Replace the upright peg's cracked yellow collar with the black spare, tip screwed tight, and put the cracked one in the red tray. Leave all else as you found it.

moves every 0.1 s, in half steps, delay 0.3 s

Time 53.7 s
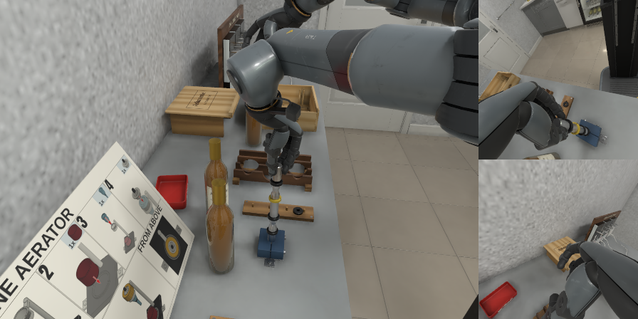C533 R508560453462591485462500593028t517516608i527577609m506544575r487540567e607531490 L520596390488598486440481422011t516467623i525440625m506439624r487460559e551522309

L497500503501416502500r500499499e516410515
L496498501502424499500
L496498501502430499500
L496500501500432500500e516454532
L496500501500430500500e501498502
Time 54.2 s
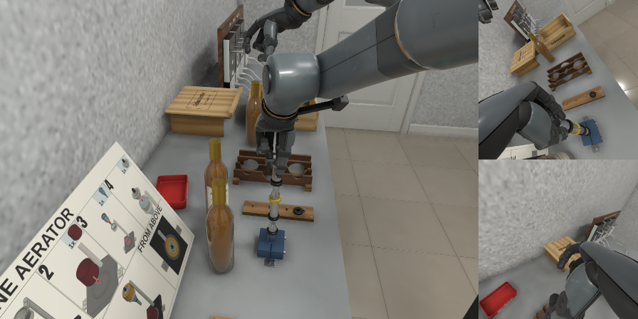C533 R508560453462591485462500593028t517516608i527577609m506544575r487540567e607531490 L520597390503598483522482404011t516467623i525440625m506440624r487458557e554504303

L498498501500428500500e489532481
L496498499500418500500
L496498499502404499500
L497498499500396500500
L498498501500394500500e500504551
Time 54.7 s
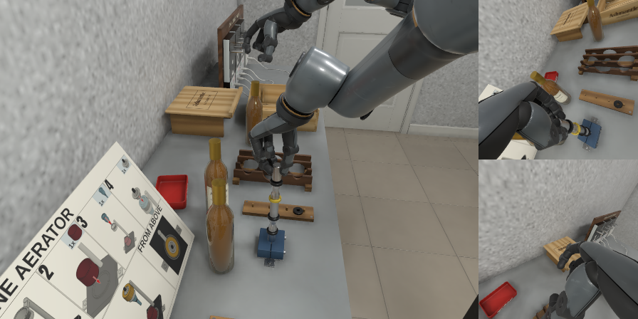C533 R508561453462591485462500593028t517516608i527577609m506544575r487540567e607531490 L520597390514598489577482438011t516467623i525440625m506440624r487458557e555497306

L497498499500392500500
L497498499500392500500e502512559
L499498498500394500500
L500498500500394500500e505520554
L500498500502398499500
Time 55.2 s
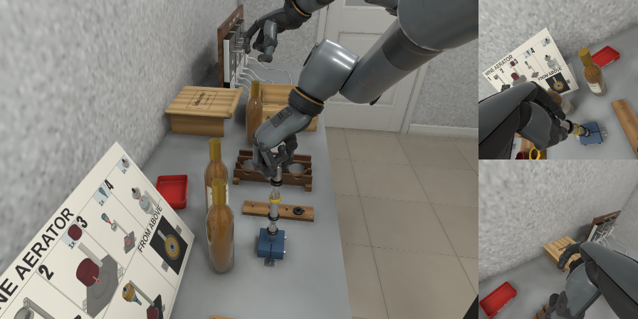C533 R508561453462591485462500593028t517516608i527577609m506544575r487540567e607531490 L520597390517598505594482530011t516468623i525440625m506440624r487458557e555500315

L500498500502406499500
L500498500501424497500
L500498500501444497500
L500498500500466500500e504506516
L501498502500486500500
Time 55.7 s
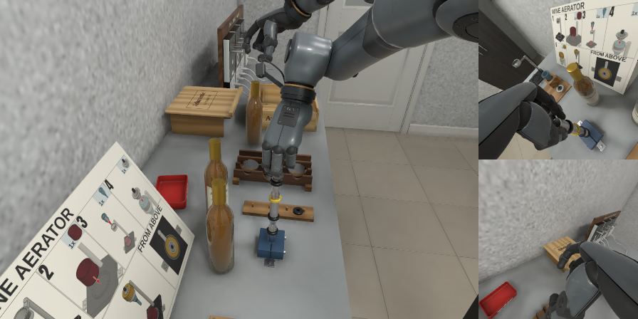C533 R508561453462591485462500593028t517516608i527577609m506544575r487540567e607531490 L519596390505598517532483593011t516467623i525440625m506440624r487458557e555507328

hold
hold
L500500500500500500500
hold
hold
hold
